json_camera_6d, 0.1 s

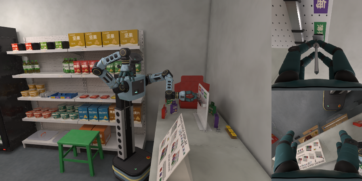R -71 -70 1245, 4 97 25, 64 -22 74, 112, tips 19 -66 131, 19 66 131, -19 66 131, -19 -66 131. L 509 51 1379, 98 5 -20, 0 -97 -26, 0, tips 19 7 130, 19 -10 131, -19 -6 130, -19 6 130. Base. Camera 701, -4 -97 -25
{"right": {"position": [-0.071, -0.070, 1.245], "rotation": [-0.766, -0.134, 0.628, 0.641, -0.215, 0.736], "gripper": 0.112, "thumb": [0.019, -0.066, 0.131], "index": [0.019, 0.066, 0.131], "middle": [-0.019, 0.066, 0.131], "ring": [-0.019, -0.066, 0.131]}, "left": {"position": [0.509, 0.051, 1.379], "rotation": [0.212, -0.252, 0.944, -0.001, -0.966, -0.258], "gripper": 0.000, "thumb": [0.019, 0.007, 0.130], "index": [0.019, -0.010, 0.131], "middle": [-0.019, -0.006, 0.130], "ring": [-0.019, 0.006, 0.130]}, "base": [0.000, 0.000, 0.000]}

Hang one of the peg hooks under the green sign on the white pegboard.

{"right": {"position": [-0.071, -0.071, 1.246], "rotation": [-0.766, -0.135, 0.628, 0.641, -0.216, 0.736], "gripper": 0.112, "thumb": [0.019, -0.066, 0.131], "index": [0.019, 0.066, 0.131], "middle": [-0.019, 0.066, 0.131], "ring": [-0.019, -0.066, 0.131]}, "left": {"position": [0.512, 0.063, 1.380], "rotation": [0.190, -0.252, 0.949, -0.034, -0.968, -0.250], "gripper": 0.000, "thumb": [0.019, 0.002, 0.129], "index": [0.019, -0.001, 0.127], "middle": [-0.019, 0.000, 0.127], "ring": [-0.019, 0.001, 0.128]}, "base": [0.000, 0.000, 0.000]}
